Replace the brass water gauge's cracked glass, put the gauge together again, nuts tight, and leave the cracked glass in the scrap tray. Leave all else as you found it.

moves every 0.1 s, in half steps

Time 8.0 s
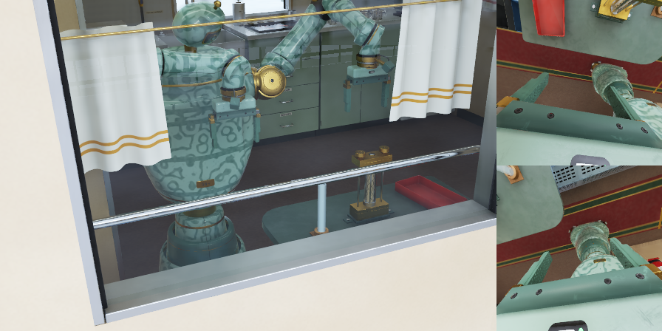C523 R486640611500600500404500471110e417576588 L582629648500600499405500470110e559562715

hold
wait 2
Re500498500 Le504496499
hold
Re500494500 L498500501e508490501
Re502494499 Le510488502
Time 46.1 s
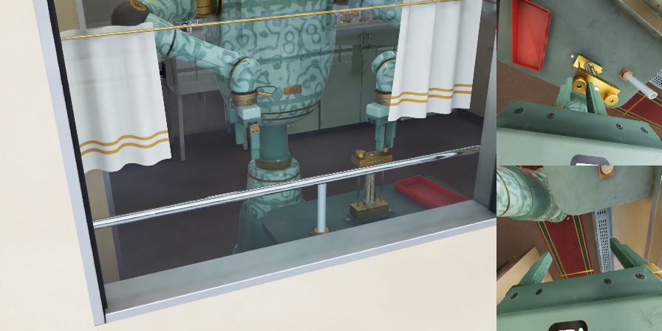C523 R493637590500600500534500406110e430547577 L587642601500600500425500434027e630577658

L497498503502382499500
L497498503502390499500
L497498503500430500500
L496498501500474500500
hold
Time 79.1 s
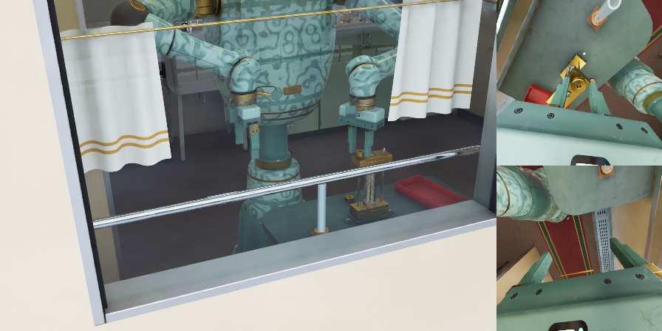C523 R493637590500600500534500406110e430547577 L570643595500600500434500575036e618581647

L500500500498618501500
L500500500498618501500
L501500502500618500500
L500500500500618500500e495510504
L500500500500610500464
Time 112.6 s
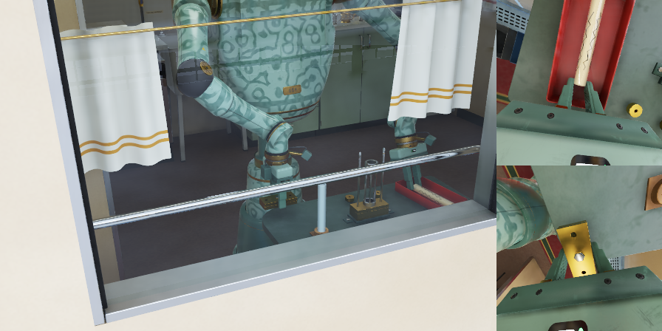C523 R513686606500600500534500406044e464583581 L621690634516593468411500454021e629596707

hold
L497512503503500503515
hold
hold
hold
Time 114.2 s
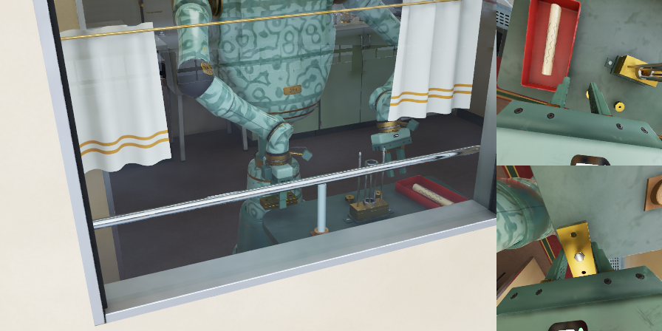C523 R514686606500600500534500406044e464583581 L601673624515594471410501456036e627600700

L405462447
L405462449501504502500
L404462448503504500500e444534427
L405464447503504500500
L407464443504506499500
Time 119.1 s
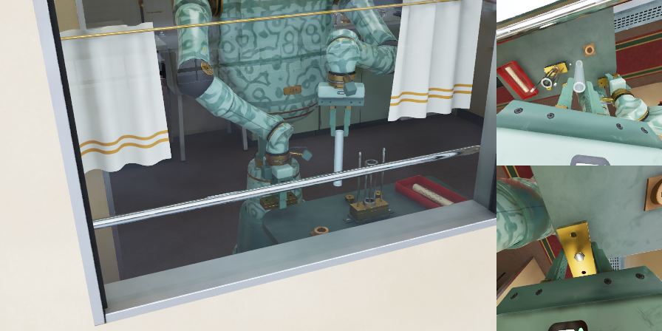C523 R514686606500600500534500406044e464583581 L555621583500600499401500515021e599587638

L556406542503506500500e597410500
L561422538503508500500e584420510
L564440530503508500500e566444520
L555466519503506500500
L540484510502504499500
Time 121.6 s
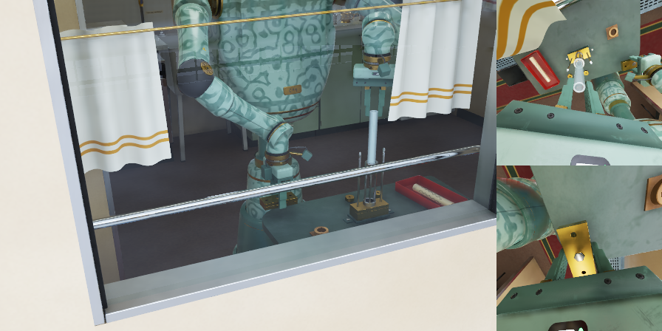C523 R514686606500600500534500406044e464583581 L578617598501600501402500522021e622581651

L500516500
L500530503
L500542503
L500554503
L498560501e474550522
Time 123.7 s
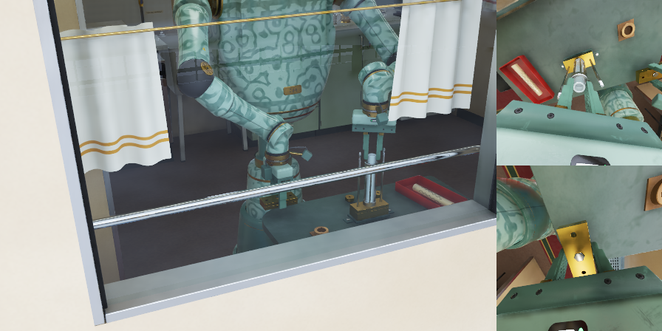C523 R514686606500600500534500406044e464583581 L578648597501600502402500522021e611601660

L498510501
hold
L500498500
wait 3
L501502502
L500506503
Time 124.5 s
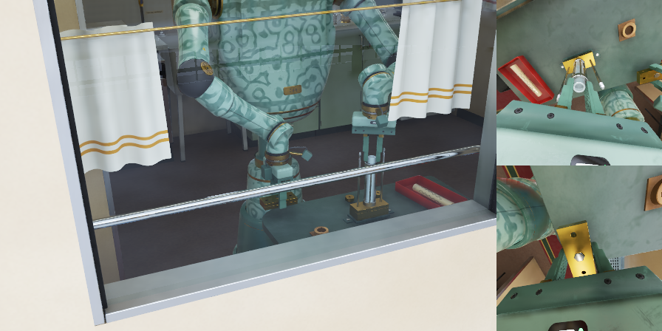C523 R514686606500600500534500406044e464583581 L578649597501600502402500522021e611601661

L498508501
L498508501500500500513
hold
hold
hold
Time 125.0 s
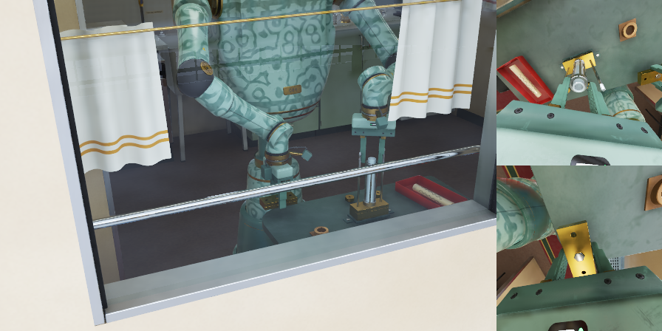C523 R514686606500600500534500406044e464583581 L578650597501600501402500522034e610602661

R503494500
R510486499 L500496503e496504501
R523474496 L498486501
R543454495 L500466500
R561434495 L501452502
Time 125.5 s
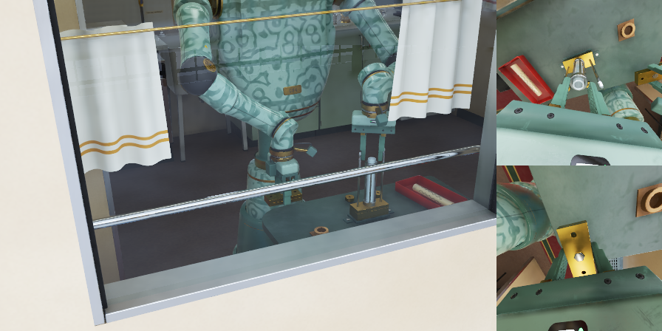C523 R519681605500600500534500406044e467581580 L578647597501600501402500522034e611601660

R574422492 L502444506
R580416490 L505446512500498500503
R582414491 L515466527
R580416493 L529492546500498500500
R582416491 L543520566e535514572
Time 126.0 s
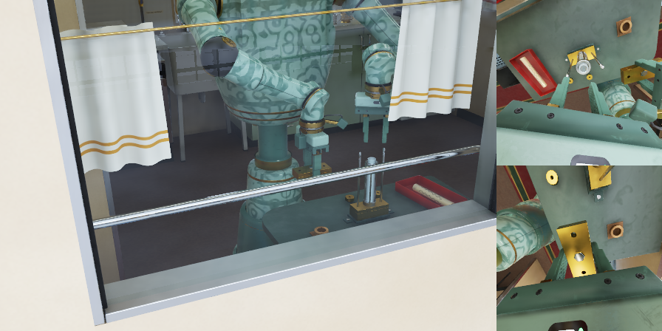C523 R540660602500600500534500406044e481569577 L582637603501600501402501521037e619596663

R583416493 L556538576500498503503e532522594
R586420490 L561548582498496501500e530518603
R590430489 L561548582e528506605
R596448490 L560546580500498500500e524498600
R597462491499498498500 L559546579500498500503
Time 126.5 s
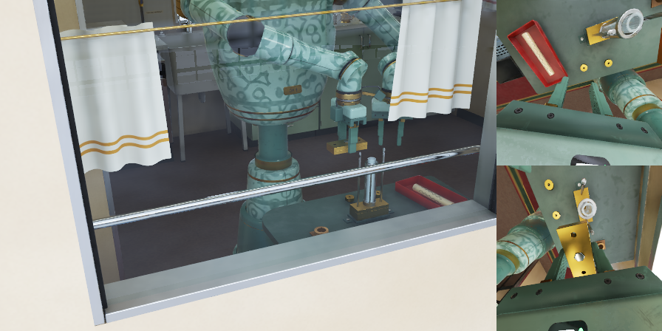C523 R564642600500600500534500406044e498559582 L597649623500600500402500518040e627599690

R583478493 L555544574
R562492492 L548538567500498500500
R533502496 L534528547
R512504498 L520516530
L509506514
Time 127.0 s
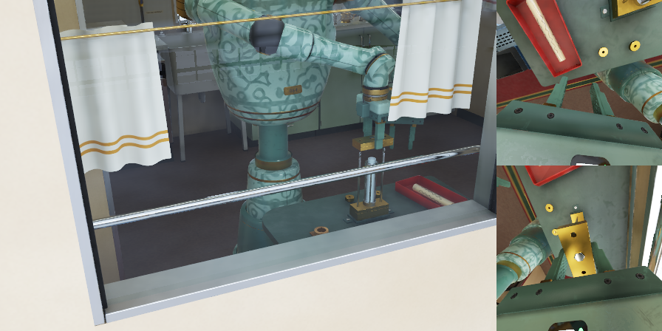C523 R578640598501600500535500406044e509561590 L609658638499600500401499517043e631594707

hold
hold
hold
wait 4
R500496500
hold
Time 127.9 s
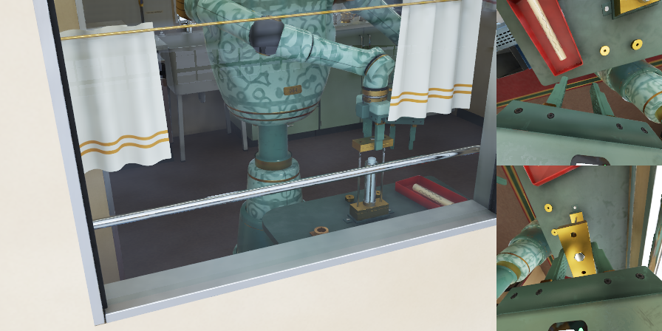C523 R578640598501600499534499406044e509561590 L609658639499600500401499517043e631594707

R498500501501500502500
R498502501
R498504501
R498506501
R500508503
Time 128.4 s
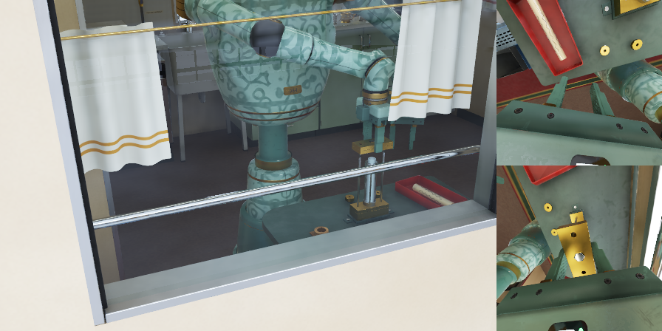C523 R578642598500600500534500406044e509563590 L609658639499600500401499517043e631594707

R498506501
R498504501
hold
hold
R500496500
hold
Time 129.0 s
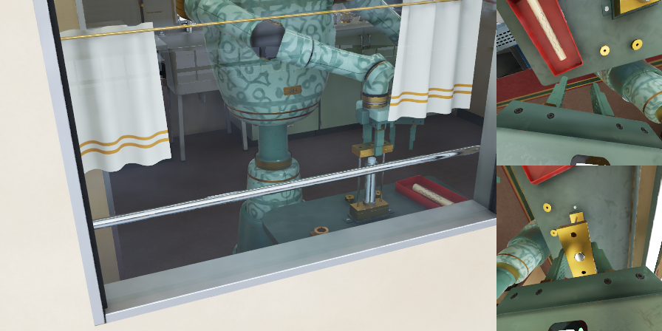C523 R578644598500600500535500406044e510564591 L609658639499600500401499517043e631594707

hold
R498500501
R498504501
R498512501
R500516500
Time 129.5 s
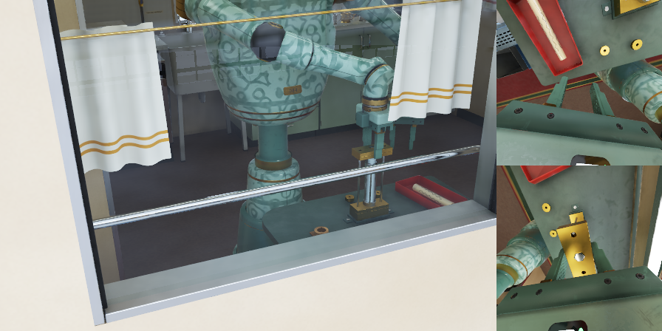C523 R578647598500600500534500406044e510565592 L609658639499600500401499517043e631594707

R498516501
R498514501
R498508501
R500502500
hold
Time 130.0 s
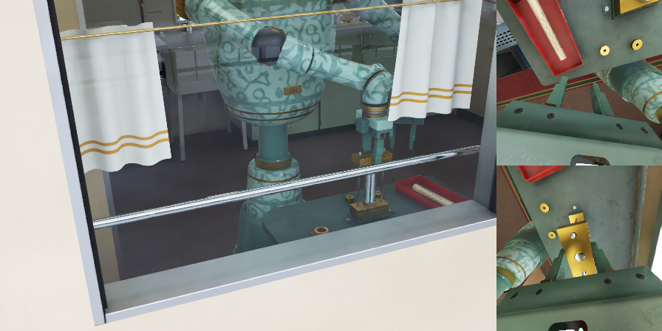C523 R578651598500600500535500406044e510568593 L609658639499600500401499517043e631594707

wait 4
R498494501
hold
hold
hold
R498500501
R498508501500500500520
R498508501
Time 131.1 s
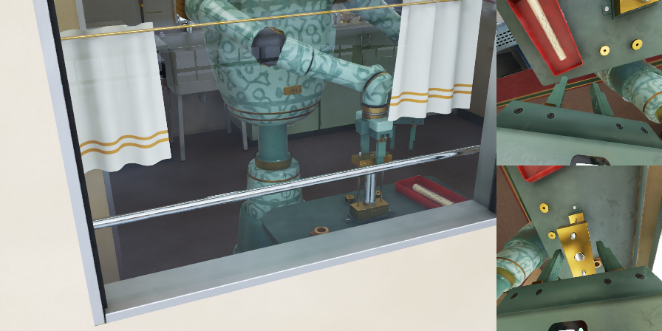C523 R578652598500600500534500406064e510569593 L609658639499600500401499517043e631594707

hold
L497500500
R500498500
R500490500 L490508495500506500500
R498478501 L480518488500516500500
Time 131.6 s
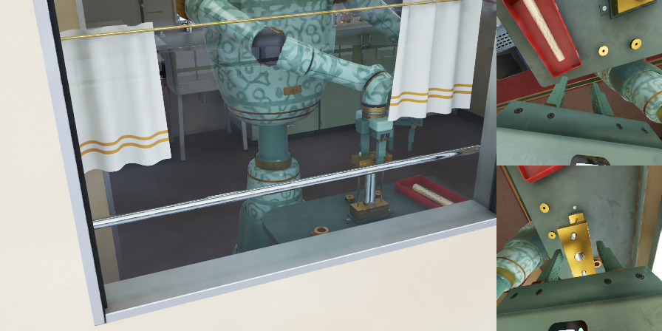C523 R578651598500600500535500406064e510569593 L608659638499600500402499520043e630595707

R494464500 L462536477500532500500
R488452495 L449552467500544500500
R467454489e472458464 L439562462499550498500
R442462487 L439566462499548498500
R413474487 L453564472500538500500
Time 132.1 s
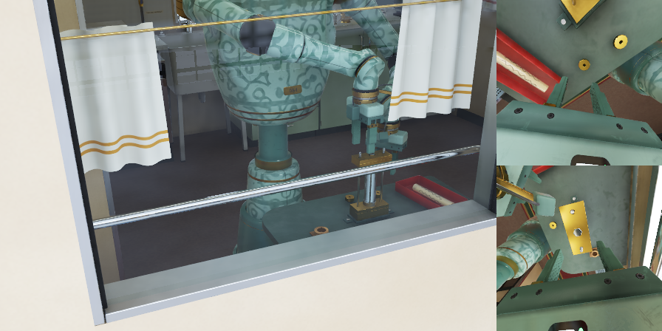C523 R569640596500600500534500406064e503560585 L594675629500600501418499557043e620606696

R395486487 L469556482498526501500
R384494490 L485540492498514501500
R381496493 L494524500
R380496494 L498510501
R379496493
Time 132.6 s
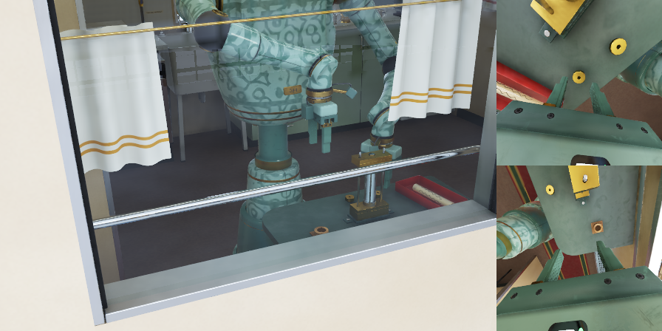C523 R538638594500600500535500406064e477554573 L591683627499600501423499564043e615609693

R379496493
R380496494
R380496494
R381496493
R390498494
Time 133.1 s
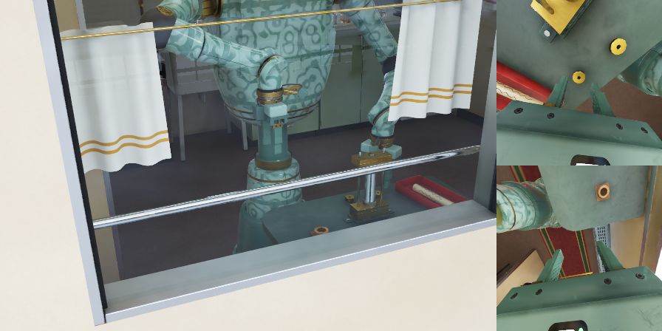C523 R507637592500600500534500406064e446551572 L591683627499600500423499564043e615609693

R401498495
R426498497
R452500499
R477500498
hold
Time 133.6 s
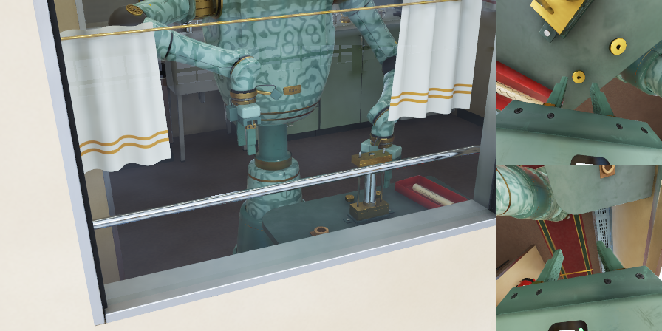C523 R493637591500600501535501406064e428550578 L591683627499600500423499564043e615609693

hold
hold
R498500501 L500504500
L500510500
L499518498499500498500
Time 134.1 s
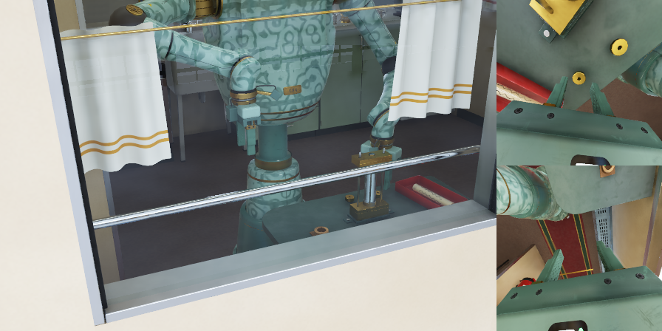C523 R492637591499600501535501406064e428550578 L591684627499600500423499564043e615609693

L499524498
L499526498
L499526498
L497520497
L499512498
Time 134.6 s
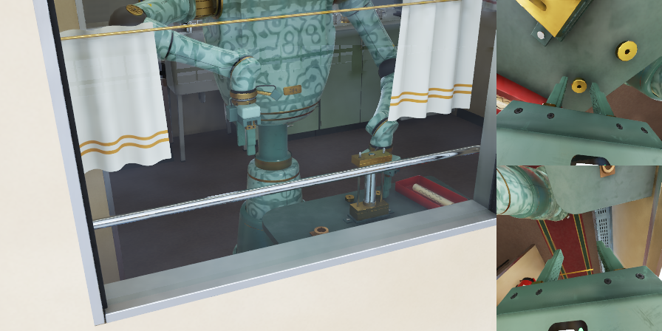C523 R492637591499600501535501406064e428550578 L591691626500600500423500564043e612611691

hold
hold
L500500500500500500460
L500500500500500500460
L500500500500500500473
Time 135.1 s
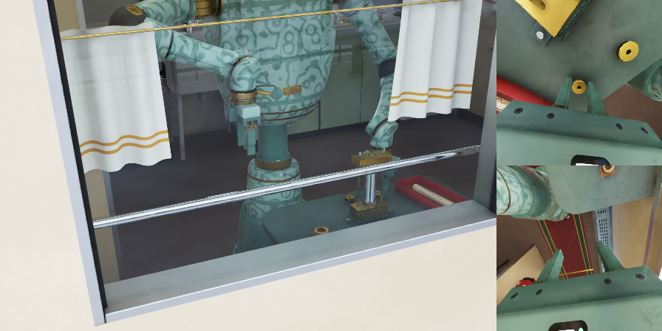C523 R492637591499600501535501406064e428550578 L591691626500600500423500564027e612611691

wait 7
L500490500500498500500
L499478498500494500500
L492454494500476500500
L485430489502456499500
L477410482502430499500
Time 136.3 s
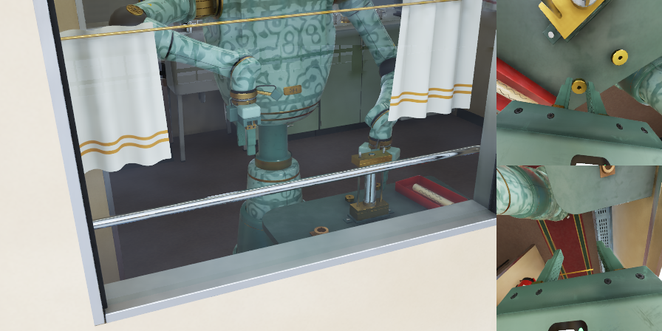C523 R492637591499600501535501406064e428550578 L589682625500600500413500550027e613611692

L471398478502410499500e477512491
L467394476502398499500e469516479
L464392473502394499500e472512464
L463396468502398499500
L464400457500402500500e504482424
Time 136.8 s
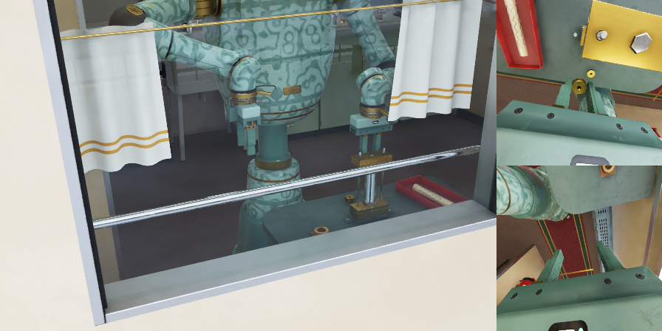C523 R492637591499600501535501406064e428550578 L580654619500600500407500463027e607613685

L464414439500414500500e531452398
L465426425500426500500e534434385
L469440416501436502500e519430389
L471452420501446502500
L478464440500462500500
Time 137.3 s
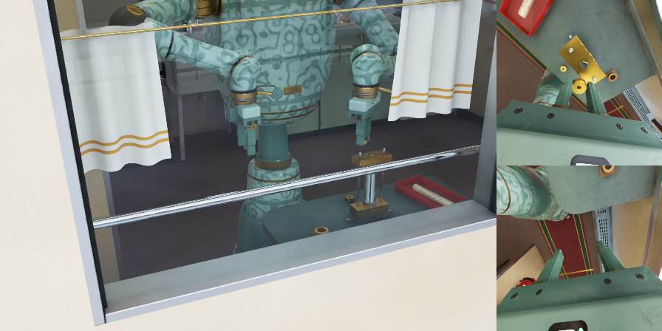C523 R492637591499600501535501406064e428550578 L572636600500600501450501414027e611598658

L486476462500476500500
L493488482498488501500
hold
hold
hold
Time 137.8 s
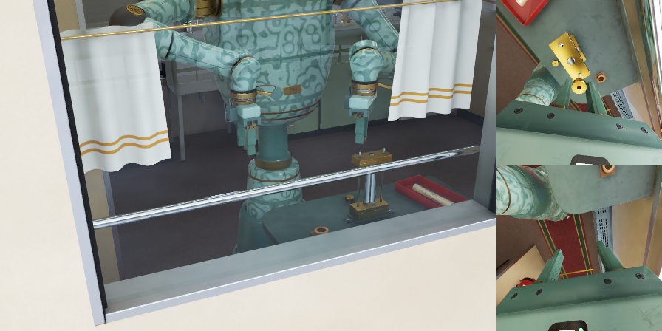C523 R492637591499600501535501406064e428550578 L570633595500600500460500408027e609596653

L500504500500496500500
L500512500500490500500
L500520500499484498500
L500526500499480498500
L500528500499482498500
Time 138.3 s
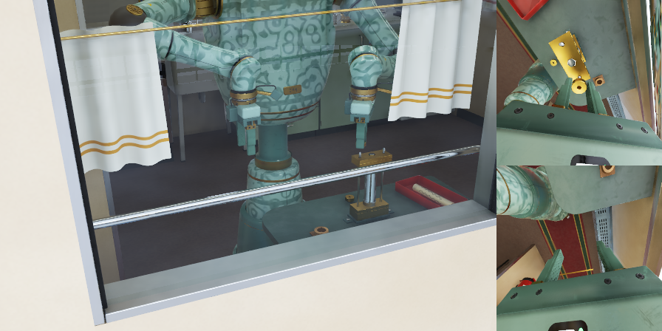C523 R492637591499600501535501406064e428550578 L570637594500600500470500405027e608598654

L500526500500488500500
L500522500500494500500
L500518500
L501512502
L500508500
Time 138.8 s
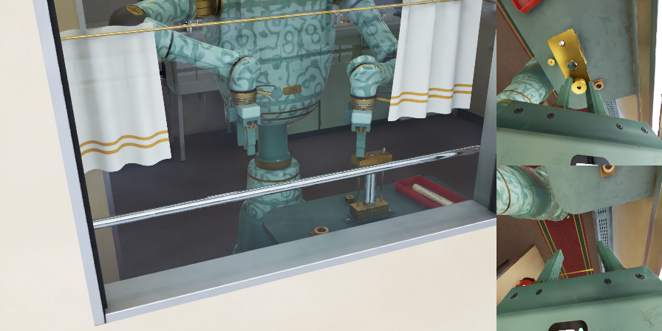C523 R492637591499600501535501406064e428550578 L570643594500600500476500403027e606600656

hold
hold
L500506500500548500500e494508502
L500506500500596500500
L500506500500616500500
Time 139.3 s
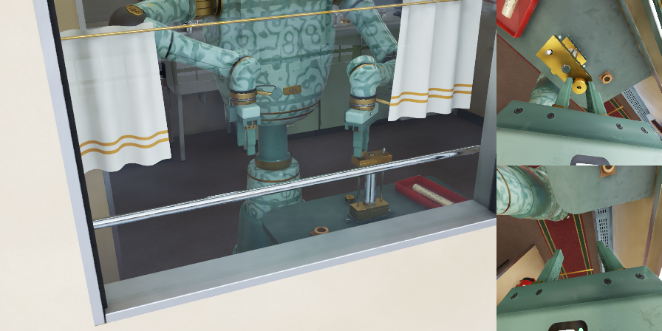C523 R492637591499600501535501406064e428550578 L570643594500600500436500423027e606601655

L500506500500618500500e495504504
L501506502498618501500
L501506502498618501500
L501506502500620500500e500502503
L503506500500620500500
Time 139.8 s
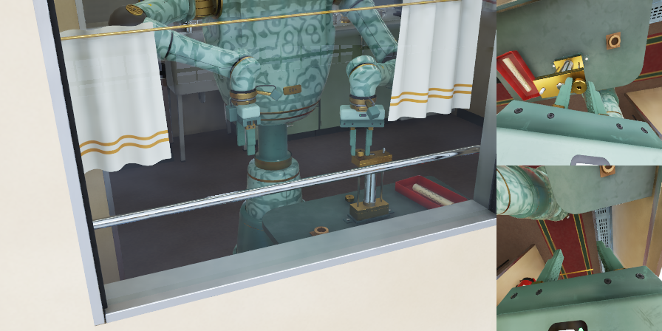C523 R492637591499600501535501406064e428550578 L570643594500600499402500521027e606601656

L503506500500618500500e497504503
L503506500500618500500
L503506500500618500500
L503506500500620500500e500504503
L504506499500618500500
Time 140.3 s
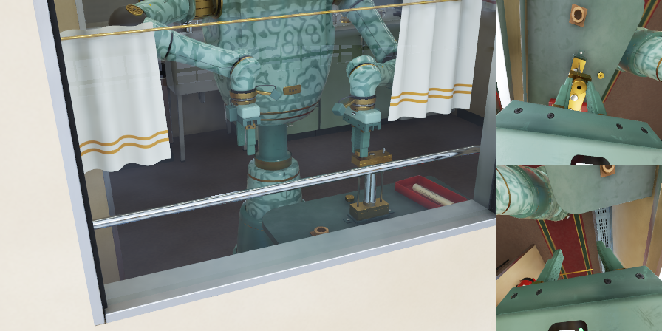C523 R492637591499600501535501406064e428550578 L569643594500600499472500596027e606601656

L504506499500618500500
L504506499500620500500e498502504
L504504499500612500500
R502500499 L504498499500570500500
L504492499500526500500
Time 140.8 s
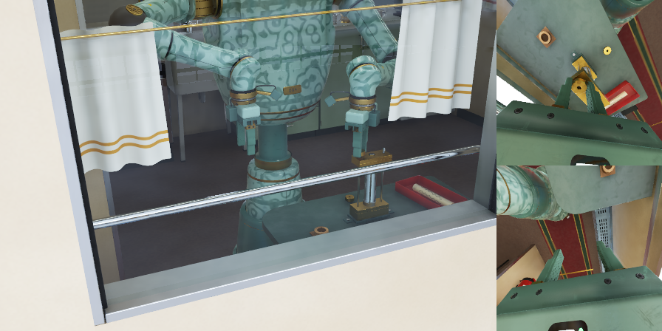C523 R492637591499600501534501406064e428550578 L569643595500600500554500584027e606600656

L504490499
hold
hold
L503490497500502500510
L503490497500502500509
hold
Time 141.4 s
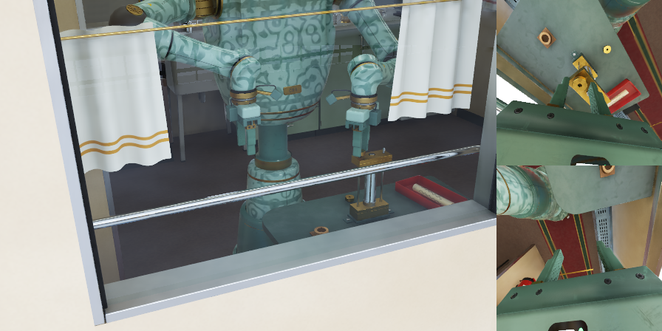C523 R492637591499600501535501406064e428550578 L570642594499600500555500584037e607600655

L501500502
L500500500500474500500
L500500500500428500500e498504501
L500500503502394499500
L500500503502384499500
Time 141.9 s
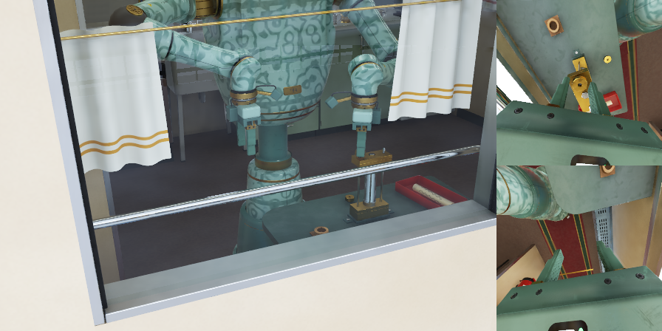C523 R492637591499600501535501406064e428550578 L570642594499600500512500599036e607600655

L500500500500384497500e498500501
L500500500499382498500
L498502501500382500500
L500502500500382500500
L500500500502382499500e499500498
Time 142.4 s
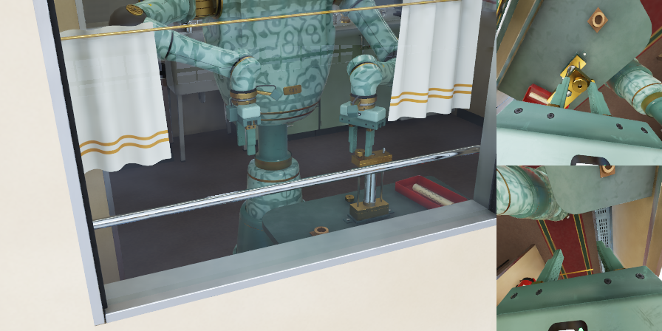C523 R492637591499600501535501406064e428550578 L570642594500600499418500557036e608599655

L500500500502384499500
L498500501500384500500
L501500502500384500500e501500502
L501500502500382500500
L498500501500382500500
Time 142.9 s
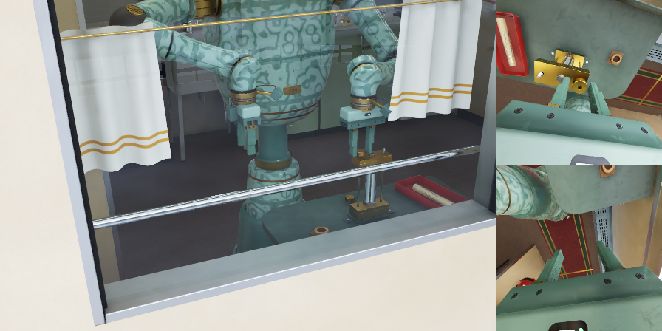C523 R492637591499600501535501406064e428550578 L570643594500600500411500455036e608599655

L498500501502382499500e502498499
L501500502502382499500
L500500500500408500464
L500500500500454500500
hold
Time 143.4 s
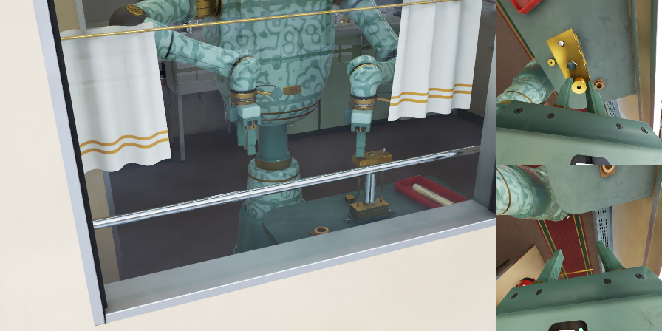C523 R492637591499600501535501406064e428550578 L570643594500600500474500403027e608598654

hold
L500500500500528500500
L500500500500574500500e495506504
L500500500498604501500
L500500500498616501500
